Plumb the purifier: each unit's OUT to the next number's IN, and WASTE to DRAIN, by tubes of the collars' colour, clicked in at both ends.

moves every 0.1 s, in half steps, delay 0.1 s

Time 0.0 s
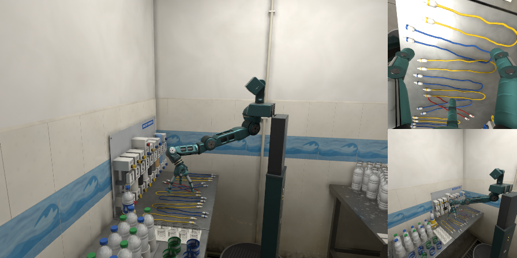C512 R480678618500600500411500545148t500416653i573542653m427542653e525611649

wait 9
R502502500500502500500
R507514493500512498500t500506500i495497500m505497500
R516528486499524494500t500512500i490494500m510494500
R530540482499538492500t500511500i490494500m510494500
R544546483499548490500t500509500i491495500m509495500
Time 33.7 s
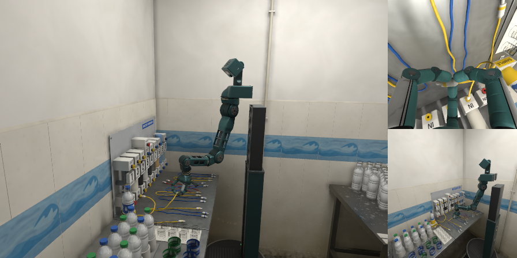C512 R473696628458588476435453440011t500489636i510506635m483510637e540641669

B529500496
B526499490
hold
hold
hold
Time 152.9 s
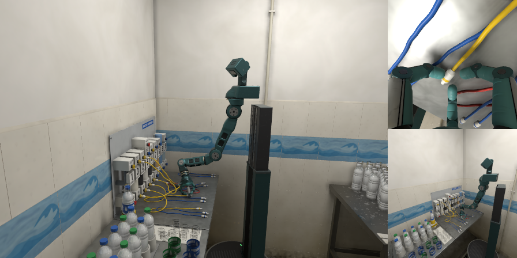C512 R493719672517598501483502598031t500476637i520512636m480512636e541640679

hold
hold
hold
R500502500500498500500t500505500i496498500m504498500
R498502499500496500500
R499504497500494500500i496498501m504498500
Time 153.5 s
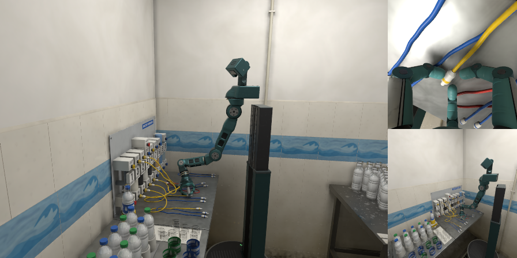C512 R492720672517599501482502598026t500479637i518511636m481511636e540640679

R499504497500494500500t500504500i496498501m504498500
R499504497500494500500t500499500i499499501m500500501
R497504497500494500500t500505496i493496495m508495494
R497504497501494498500t500511491i486492488m516491486
R497504497501494498500t500517487i481489483m521488481
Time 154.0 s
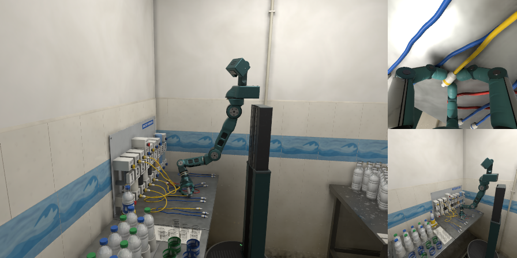C512 R492720671517599502477502597017t500481636i513508634m486508635e538639679

Rt500514491i485491489m516491488
Rt500513493i487493491m512493490
R502502501t500515491i486492489m514492488
Rt500518490i483490487m516491486
Rt500519488i482490485m517490484
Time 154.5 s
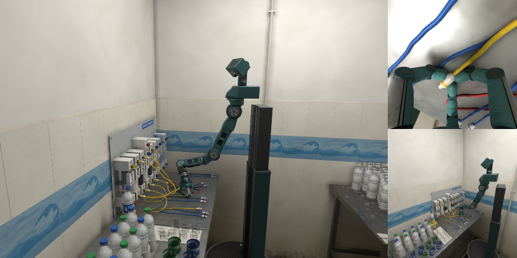C512 R491720671517599502475502597013t500481635i511506633m489506634e538639679

hold
Rm518490483
hold
R504500502499500502500
R509482504497496512500
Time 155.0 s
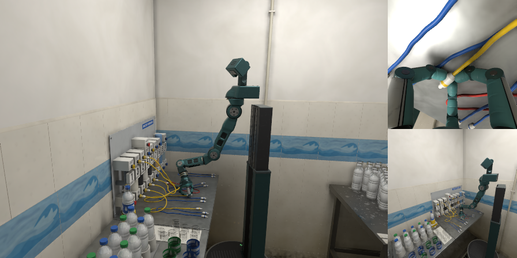C512 R491720671516599502475502597012t500481635i511506634m490506634e538639679

R518458510496488524500
R525438513497478538500t500517491i485491489m514492488
R531430513500468546500t500517490i484491487m515492486
R528432510504460547500t500519488i482490485m517490484
R518440508507454544500t500520487i481489483m518490483
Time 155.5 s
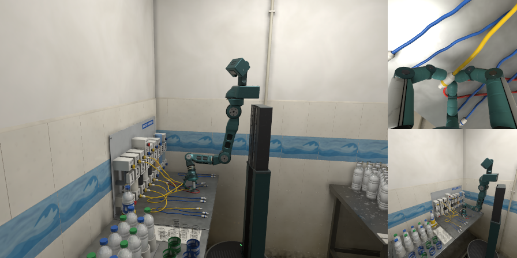C512 R496706674484599501455491589012t500481636i511506634m490506635e562645676

R506450502509450541500
R499456497510448539500
R495454491512448538500
R495450487515448537500
R494446484517448536500
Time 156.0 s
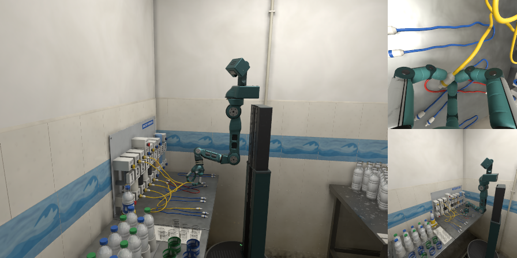C512 R496693672451587496429463559012t500481636i511506634m490506635e575645674

R491442485516448535500t500518490i484491487m515491486
R490438487516448535500t500516492i487492490m512493489
R489434491515450537500
R491432496517450537500t500516491
R494430504517450537500t500518489i485491487m515492487
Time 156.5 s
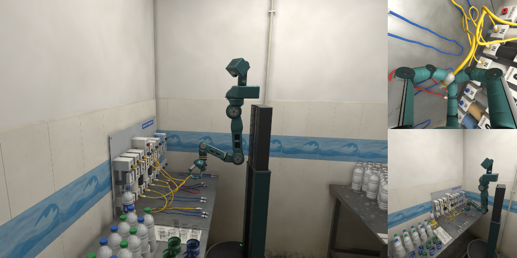C512 R493676669431570480427433517012t500481637i511506635m490506635e581644673

R497432512519450536500t500520487i483490484m516490484
R501434518520450535500t500521486i481489482m518489482
R508440523525450534500
R511446524528448531500
R515458521530448526500
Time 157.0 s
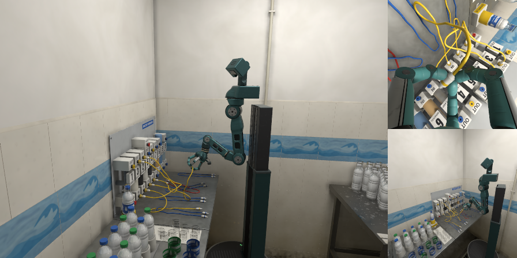C512 R494660674426554460452416474012t500481637i511506635m490506635e582644670

R513468521534450521500
R502484520538450514500
R482498523543452505500
R451508529549458497500
R422512534553464492500
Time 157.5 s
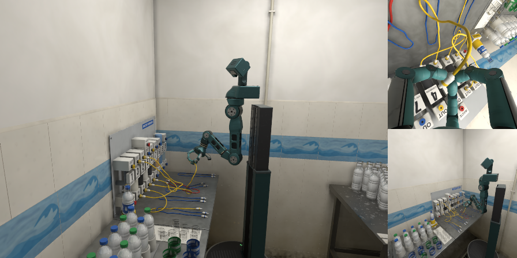C512 R492656679441564452480430431012t500481637i511506635m490506635e571645674

R399504533555472488500
R385494530556478487500
R379480520557482483500
R380468512558484481500
R387458504556488476500
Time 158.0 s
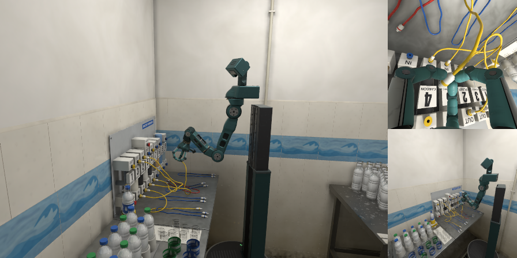C512 R464655687460589479491474404012t500481637i511506635m490506635e537639678

R394452503556490471500
R401448504555492467500
R406448506553492466500
R422458506542492472500
R444474504530494480500
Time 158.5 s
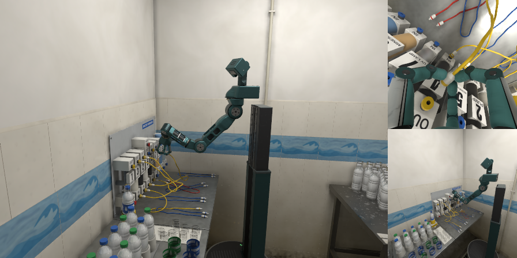C512 R439642690487597520499520402012t500481637i511506635m490506635e507617668

R470490505517496490500
Rt500520487i482490484m517490483
Rt500516490i486492489m513493488
Rt500516491m513493489
hold
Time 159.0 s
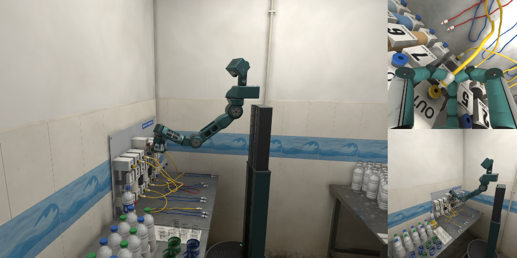C512 R436641691491596527502528404012t500481637i511506635m490506635e503612666

R500500500
hold
hold
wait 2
R491496501
R485494500501500498500
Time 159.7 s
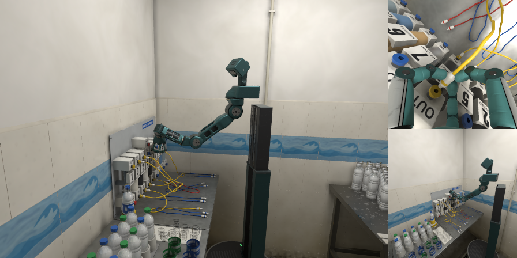C512 R436641691491596527502528404012t500481637i511506635m490506635e503612666

R484494502
R488500502499500497500
R488500502
R488498502
R488496502t500517490i485492488m514492488
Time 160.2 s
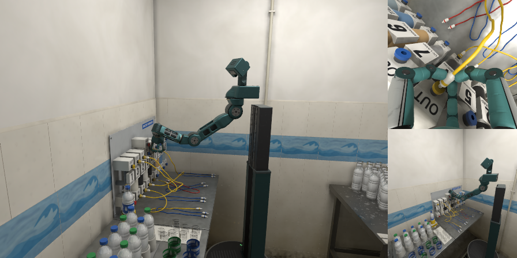C512 R432640691493596527502527404012t500481637i511506635m490506635e500608666

R487496501
R487496501t500519488i483490485m516491485
Rt500521486i481489483m518490482
Rt500522486i480489482m518489481
hold
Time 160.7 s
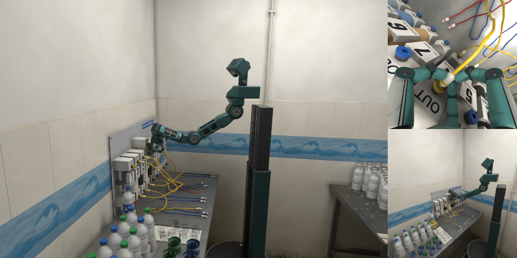C512 R432640691493596527503527404012t500481637i511506635m491505636e499607666

hold
hold
R485496500
R478496501
R473496502
R469496502
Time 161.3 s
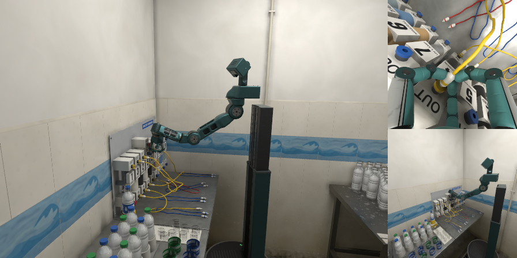C512 R431640691493596527503527404012t500481637i511506635m491505636e498606666

R462496501
R460496503
R461496501
hold
hold
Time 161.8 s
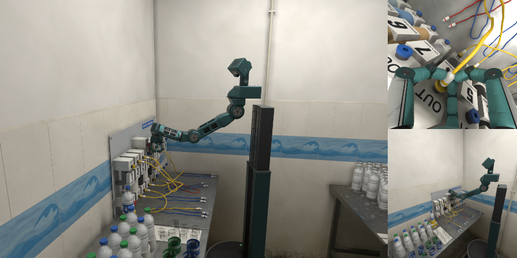C512 R431640691493596526503526404011t500480637i510506636m492505636e497604666

R468494498
R476494496
R482494492
R486492492
R482492492
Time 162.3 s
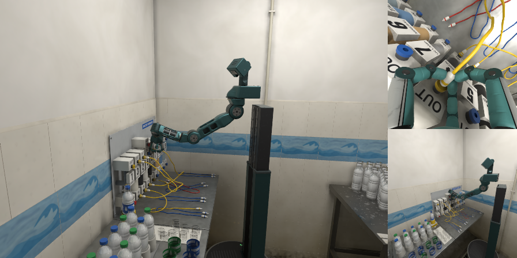C512 R431640691492596526502527404011t500480637i510506636m492505636e498606666

R477492493
R472492495
R466492494
R461494494
R458494495t500523485i480488480m518490479
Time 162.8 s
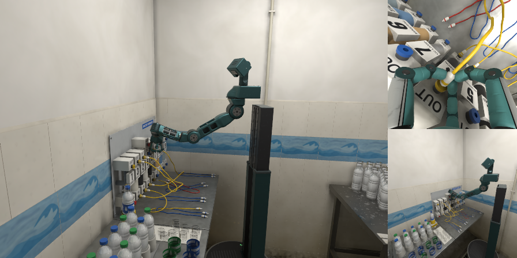C512 R431640691493596526502526404011t500480637i510506636m492505637e497604666

R458494495
R458494495
hold
hold
hold
